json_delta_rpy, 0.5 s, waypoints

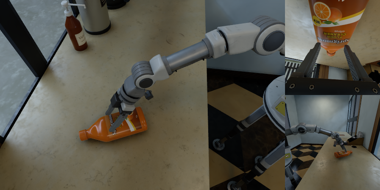R 393 715 82, 17 52 -84, -95 32 0, 60. Camera 47 794 718, 48 -31 -82, -58 -81 -3

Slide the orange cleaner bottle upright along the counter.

{"arm": {"position": {"x": -0.7, "y": 0.4, "z": -10.5}}}
